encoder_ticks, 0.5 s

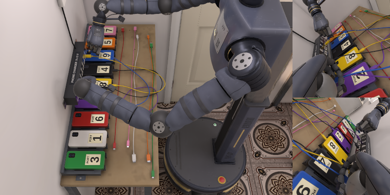R joints 46 24 -31 62 73 -76 -86, 643 -190 114, 27 1 -96, -2 100 1, 0, tips 18 40 107, 20 53 109, 7 46 62, -11 43 55, -22 42 50. L joints 52 18 -43 63 75 -73 -62, 624 77 128, 8 -4 -100, -11 99 -5, 0, tips 18 -41 106, 19 -53 107, 6 -45 63, -10 -43 56, -22 -42 51. Torso joints 820. Base. Camera 368 805 1144, 2 -58 -82, -100 -3 0
2575,2326,1696,2752,2878,1180,1069,0,18,40,107,20,53,109,7,46,62,-11,43,55,-22,42,50,2637,2253,1556,2762,2905,1218,1342,0,18,-41,106,19,-53,107,6,-45,63,-10,-43,56,-22,-42,51,820,0,0,2048

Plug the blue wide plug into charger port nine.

2589,2317,1696,2720,2879,1182,1051,0,19,52,100,21,43,102,7,46,63,-10,43,56,-21,42,51,2639,2251,1556,2756,2907,1215,1334,0,21,-61,91,24,-35,94,6,-44,64,-11,-43,56,-22,-41,51,820,0,0,2048
